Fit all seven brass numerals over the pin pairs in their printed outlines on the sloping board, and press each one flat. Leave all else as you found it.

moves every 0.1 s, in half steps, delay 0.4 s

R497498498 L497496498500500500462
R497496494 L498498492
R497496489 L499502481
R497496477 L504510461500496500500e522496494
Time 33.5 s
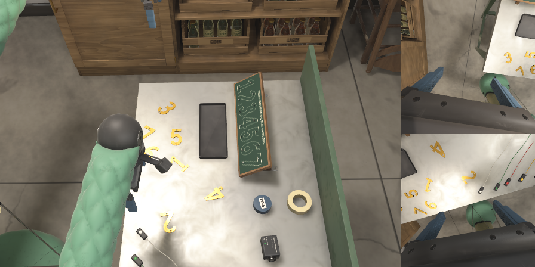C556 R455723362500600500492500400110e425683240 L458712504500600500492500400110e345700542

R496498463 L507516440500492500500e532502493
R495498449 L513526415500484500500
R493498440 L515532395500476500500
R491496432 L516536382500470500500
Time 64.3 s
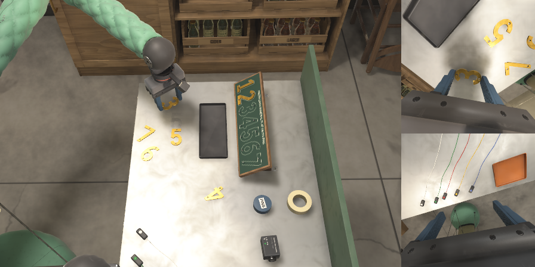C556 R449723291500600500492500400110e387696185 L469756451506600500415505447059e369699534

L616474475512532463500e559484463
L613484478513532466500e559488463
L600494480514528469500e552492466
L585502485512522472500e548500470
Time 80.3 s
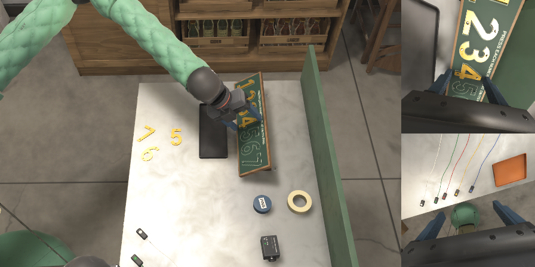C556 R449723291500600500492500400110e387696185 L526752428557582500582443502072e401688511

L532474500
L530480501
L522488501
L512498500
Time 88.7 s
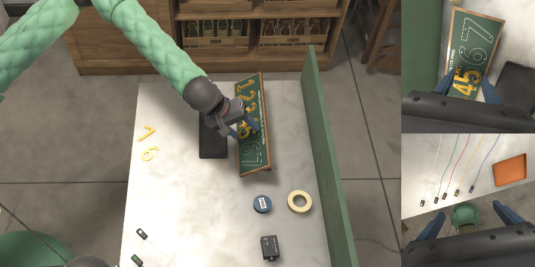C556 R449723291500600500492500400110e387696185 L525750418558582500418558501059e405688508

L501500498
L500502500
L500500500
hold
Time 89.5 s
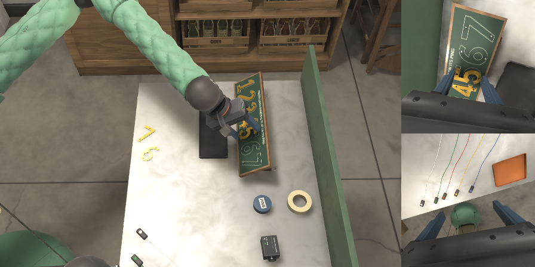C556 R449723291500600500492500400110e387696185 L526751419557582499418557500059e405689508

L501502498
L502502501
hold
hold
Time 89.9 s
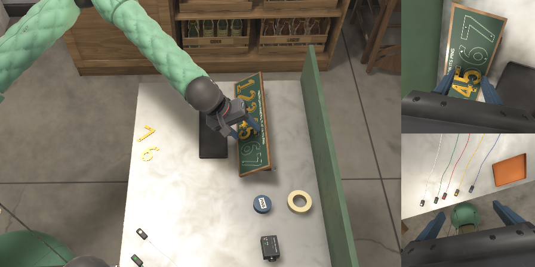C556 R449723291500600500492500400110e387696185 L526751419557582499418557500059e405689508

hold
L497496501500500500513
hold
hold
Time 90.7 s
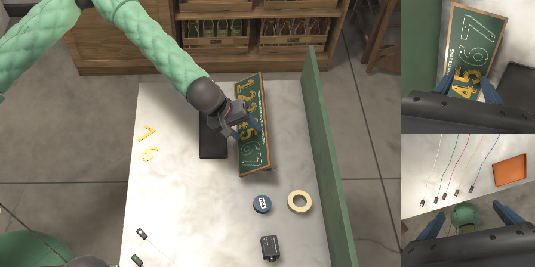C556 R449723291500600500492500400110e387696185 L526752419557582499418557500070e405689508

L494490499
L494484499
L501478498
L514474499e517488480
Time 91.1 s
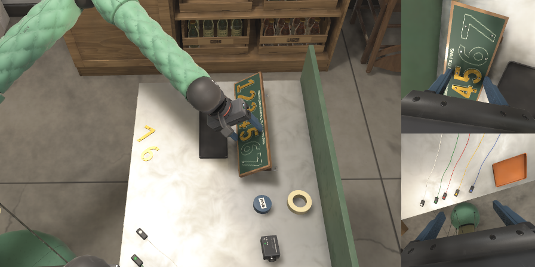C556 R449723291500600500492500400110e387696185 L526752419557582499418557500072e405689508

L529470498
L536472498
L533478499
L523488500
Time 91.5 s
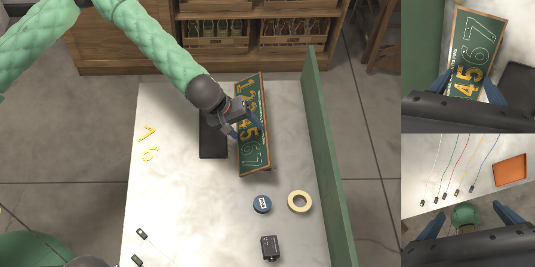C556 R449723291500600500492500400110e387696185 L526749419557582499418557500072e405688508

L513498501501500498500
L507504500
L504506500
L503504499
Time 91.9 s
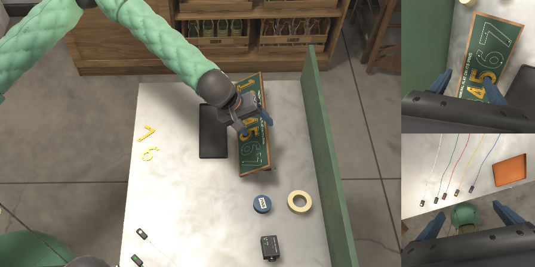C556 R449723291500600500492500400110e387696185 L534745418557582499418557500072e408686504

hold
hold
L497494501
L491482499
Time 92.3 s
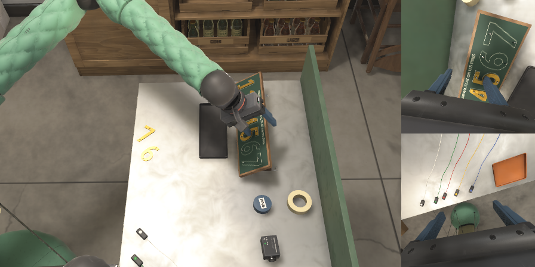C556 R449723291500600500492500400110e387696185 L535746418557582500418557500072e409687503

L484460500497498501500e499484495
L473436498495494504500
L454418496492488509500
L437416493491482516500
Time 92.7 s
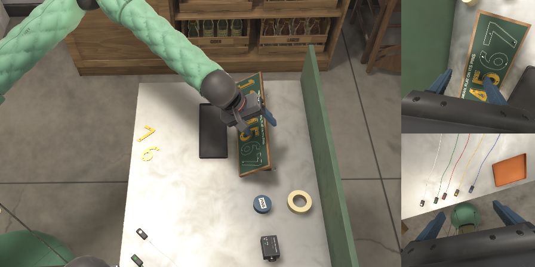C556 R449723291500600500492500400110e387696185 L535745418557582500418557500072e410687503

L417422491488478521500e483470502
L396434488487474522500e475468506
L380454488487472522500e470478515
L374474486487472522500e473490519
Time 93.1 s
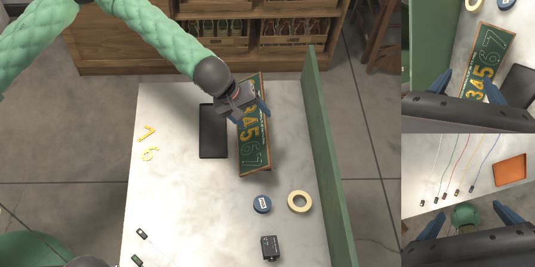C556 R449723291500600500492500400110e387696185 L528732418553585500416553493072e406682504

L372494485489472523500e475496520
L375512485490472524500e478500517
L376528486490470524500e481506517
L379540485493470524500e482510519
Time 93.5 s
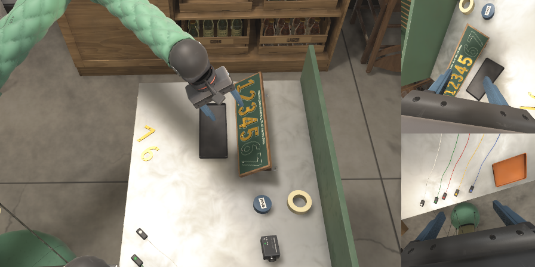C556 R449723291500600500492500400110e387696185 L507721416540592500412538472072e399676507

L383554487493470524500e488516516
L391568488495472525500e495520513
L409578489496472523500e504526509
L425584489497474521500e511528504
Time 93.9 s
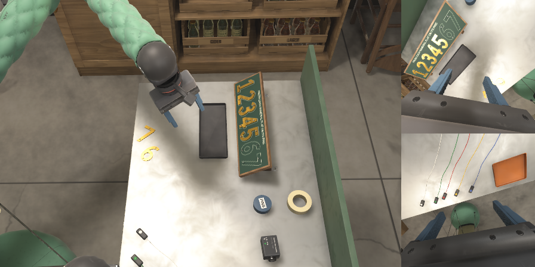C556 R449723291500600500492500400110e387696185 L481724413525597500415522451072e391676513

L444584493498478520500e517526498
L463574497499482513500e518522497
L476562498499488509500e519522495
L486552496499492506500e516516496
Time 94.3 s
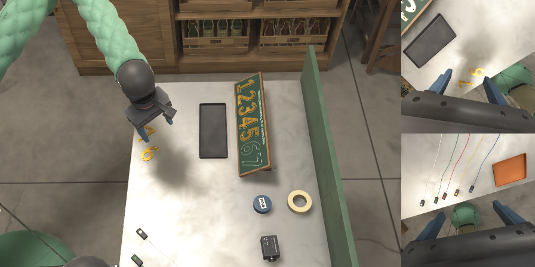C556 R449723291500600500492500400110e387696185 L460739411510600500425507434072e388679518

L492536498e517512491
L497520498
L498506499
L498500499
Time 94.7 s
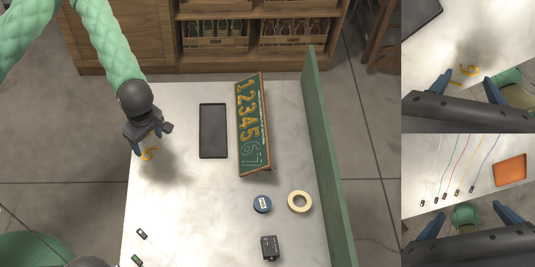C556 R449723291500600500492500400110e387696185 L454754410501600500433500426072e389684519

hold
hold
L499506497
L499516497503500499500
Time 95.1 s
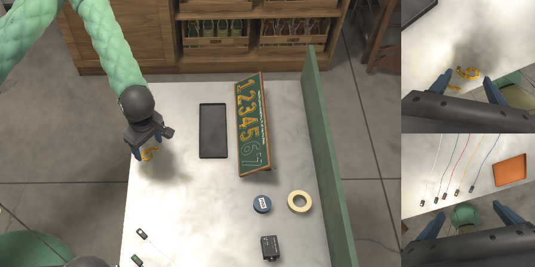C556 R449723291500600500492500400110e387696185 L453759410500600500433500425072e390686518

L499522497
L498518499
L498514499
L497508501
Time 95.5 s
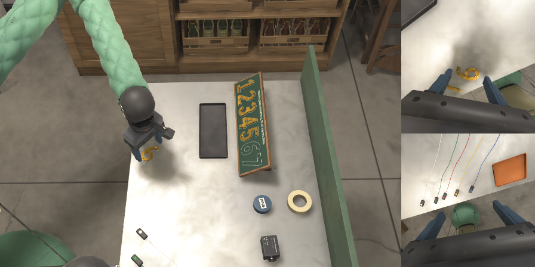C556 R449723291500600500492500400110e387696185 L453760410500600500433500425072e391686518

L498504499
hold
L498500499500500500473
hold
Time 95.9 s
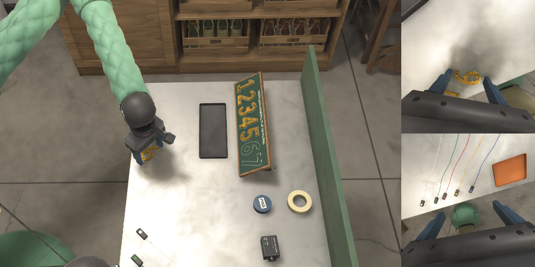C556 R449723291500600500492500400110e387696185 L454764410500600501433501425072e392687518

hold
L499500502
hold
hold
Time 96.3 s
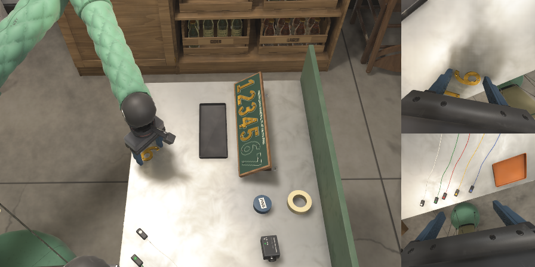C556 R449723291500600500492500400110e387696185 L453764409500600500433500425061e392688518

L500492500
L502480501
L513462498500506496500
L530450497501512491500e508478486
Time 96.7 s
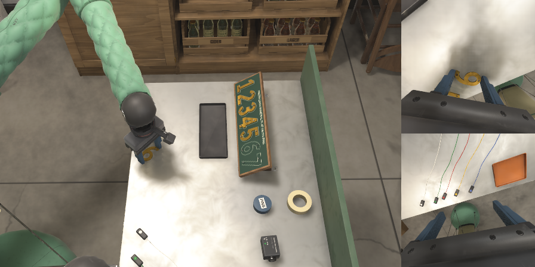C556 R449723291500600500492500400110e387696185 L454764409500600500433500425059e392688518

L554446495502520485500e516478481
L576448493503530479500e522484478
L596454494504538473500e527486474
L612460494506540469500e532486470
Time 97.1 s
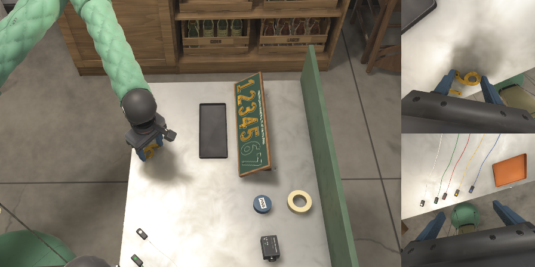C556 R449723291500600500492500400110e387696185 L456760410502600500431502427059e392687518

L617466494509540468500e537492468
L620472493513542466500e541498466
L620480493515540467500e541500466
L615486493514536469500e542502464
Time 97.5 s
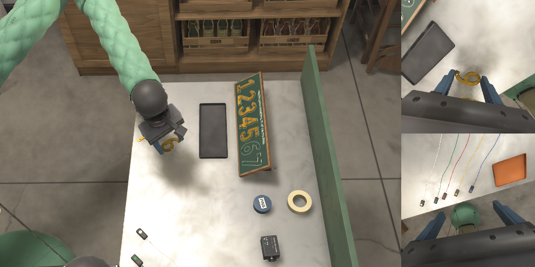C556 R449723291500600500492500400110e387696185 L473750408518598500418515445059e394683514

L604492493514532471500e538502467
L591498495515530474500e537508468
L578504497513524478500e535512472
L565510496511518481500e535514472
